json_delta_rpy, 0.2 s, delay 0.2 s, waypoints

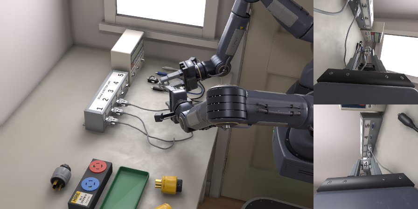R 600 -27 104, 79 57 -22, -15 -16 -98, 31. L 556 57 116, 59 -76 -26, 16 -20 97, 48. Camera 185 1308 1058, 25 -76 -60, -94 -33 3

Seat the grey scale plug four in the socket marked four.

{"right": {"position": {"x": -2.6, "y": 1.3, "z": 2.0}, "rotation": {"roll": 10.2, "pitch": 2.5, "yaw": -3.1}, "grip": 0.15}, "left": {"position": {"x": 1.8, "y": -29.0, "z": 0.0}, "rotation": {"roll": -9.3, "pitch": 2.7, "yaw": 4.1}}}
